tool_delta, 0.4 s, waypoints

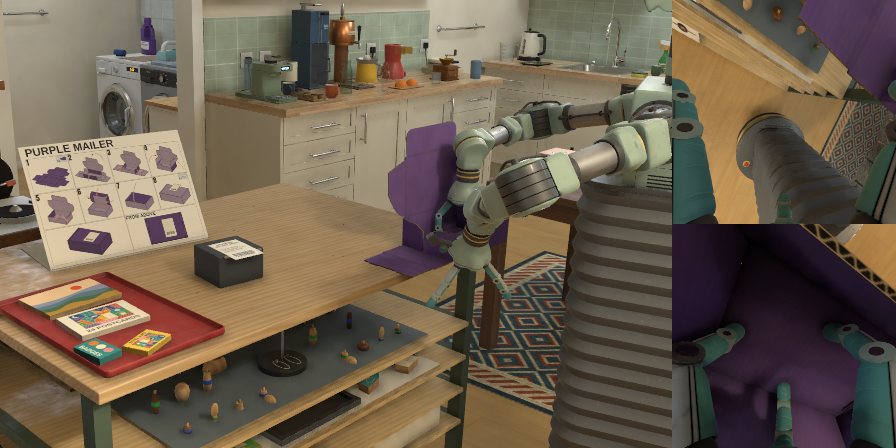R 356 680 2089, -1 100 -1, -68 -1 -73, 99, tips 0 -58 147, 50 29 146, -50 28 147. L 301 702 1770, -12 91 39, -27 -41 87, 142, tips 0 109 127, 92 -53 133, -96 -55 128. Base. Camera 1587, 1 30 95, 100 -3 0

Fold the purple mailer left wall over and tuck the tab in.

R500499515502500500502t500498500i492506501m500507501 L503491579500499501500t500501500i504498496m500500500 B500500500
